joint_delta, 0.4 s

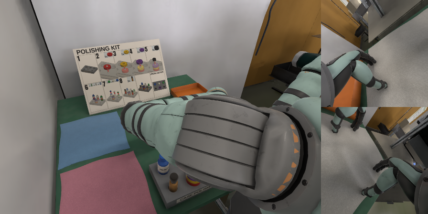R joints 108 6 -116 109 -137 99 -39, 339 -2 12, 0 0 -100, 75 -67 0, 63, tips 12 1 104, 18 76 105, 4 78 105. L joints 54 44 -61 102 61 -62 45, 493 69 12, 0 -1 -100, -74 67 -1, 62, tips 13 -2 104, 18 -75 105, 3 -78 105. Torso joints 241. Base. Camera -107 303 532, 81 5 -58, 6 -100 0

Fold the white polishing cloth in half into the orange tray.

R496501499499498496501472t501521499i500486500m500490500 L500499498497503500498485t500489500i500509500m500500500
